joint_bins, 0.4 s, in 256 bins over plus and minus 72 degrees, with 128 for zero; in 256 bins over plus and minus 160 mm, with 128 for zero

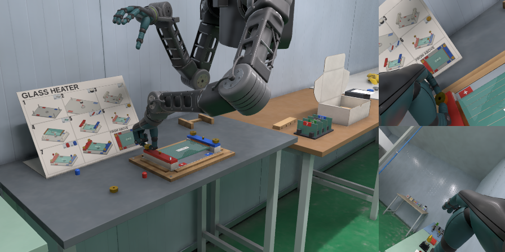R joints 10 6 -27 141 28 -64 -6, 420 41 449, 46 54 -70, 44 54 71, 96, tips 15 -12 123, 21 106 124, 4 106 125, -13 107 122. L joints 34 44 -77 110 36 -42 12, 384 55 50, 0 1 -100, -52 85 1, 9, tips 18 -30 106, 18 -63 108, 7 -45 63, -10 -43 56. Torso joints 526. Base. Camera 528 1296 546, -22 -92 -31, -97 23 0

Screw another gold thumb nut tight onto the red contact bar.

128 128 128 128 128 128 128 255 128 128 128 128 128 128 128 128 128 128 128 128 152 121 110 110 201 125 34 0 128 128 128 128 128 128 128 128 128 128 128 128 128 128 128 128
